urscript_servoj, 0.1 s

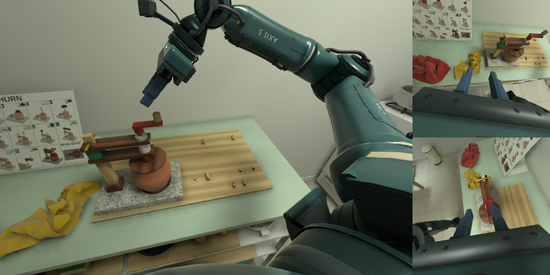R joints 101 55 -73 108 -67 70 -12, 459 -118 367, 26 63 -73, 93 -36 2, 38. L joints 67 78 -23 124 -77 85 12, 399 279 390, 57 -41 -71, -58 -81 0, 36. Torso joints 440. Base. Head -32 39. Camera 102 -46 519, 66 -42 -63, -53 -84 0
servoj([1.7662, 0.9527, -1.2729, 1.8812, -1.1742, 1.2236, -0.2044]) # right
rq_move(166) # right
servoj([1.1625, 1.3624, -0.3948, 2.1592, -1.3463, 1.4895, 0.2145]) # left
rq_move(172) # left
set_torso([0.440])
set_base([0.000, 0.000, 0.0000])
set_head([-0.5645, 0.6756])

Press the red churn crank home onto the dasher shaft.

servoj([1.8141, 1.0464, -1.2127, 1.9395, -1.0905, 1.3044, -0.1925]) # right
set_base([0.000, 0.000, -0.0001])
